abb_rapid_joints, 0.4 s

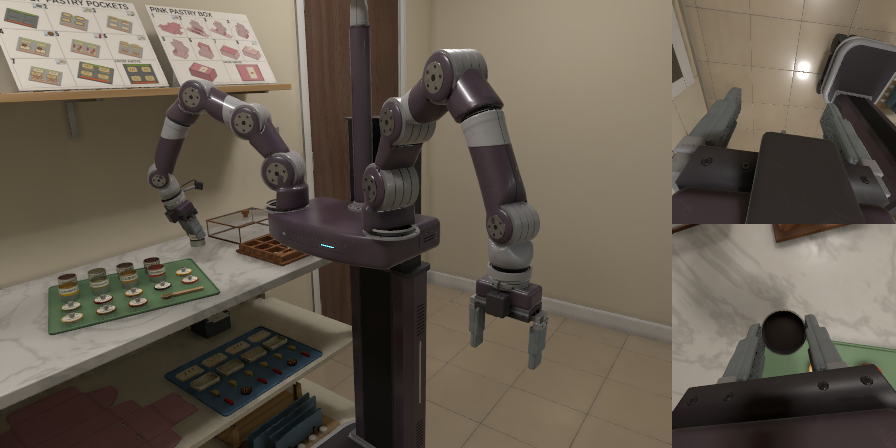R joints 58 32 20 100 -31 46 -35, 173 -524 108, -42 -2 -91, -4 100 0, 47. L joints 72 25 23 106 0 26 -71, 173 528 97, 0 0 -100, 0 -100 0, 94. Torso joints 763. Base. Camera 885 858 542, -67 -69 -27, -71 71 -4
T_ROB_R: MoveAbsJ [58.1,31.9,20.0,99.6,-30.8,45.8,-35.2], vmax, fine, tool0;
T_ROB_R: g_MoveTo 46.9;
T_ROB_L: MoveAbsJ [71.5,24.9,23.4,106.0,-0.1,25.8,-71.5], vmax, fine, tool0;
T_ROB_L: g_MoveTo 94.0;
Set_torso [762.5];
Set_base [0.0,0.0,0.0];

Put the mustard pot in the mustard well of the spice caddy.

T_ROB_R: MoveAbsJ [70.0,24.3,24.4,109.3,-33.3,41.1,-29.3], vmax, fine, tool0;
T_ROB_R: g_MoveTo 37.1;
T_ROB_L: MoveAbsJ [71.6,24.9,23.4,106.0,0.0,25.8,-71.5], vmax, fine, tool0;
Set_base [0.0,-0.1,0.0];
